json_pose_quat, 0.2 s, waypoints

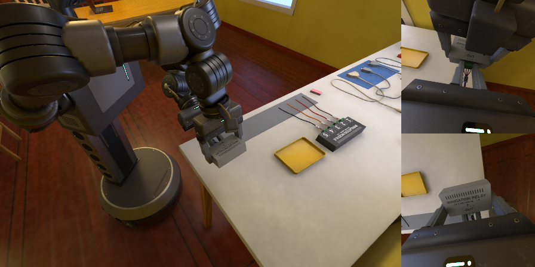R 613 -174 155, 21 -7 -97, -61 -79 -8, 90. L 586 -153 154, 75 -52 -41, -60 -79 -8, 19. Camera 680 -495 556, -26 64 -72, 94 33 -5
{"right": {"position": [0.613, -0.174, 0.155], "rotation": [0.003, -0.939, 0.325, -0.112], "gripper": 0.090}, "left": {"position": [0.586, -0.153, 0.154], "rotation": [0.139, 0.789, -0.289, 0.524], "gripper": 0.019}}

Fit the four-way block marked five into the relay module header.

{"right": {"position": [0.609, -0.169, 0.156], "rotation": [0.007, -0.941, 0.322, -0.103], "gripper": 0.080}, "left": {"position": [0.592, -0.155, 0.153], "rotation": [0.140, 0.788, -0.284, 0.528], "gripper": 0.000}}
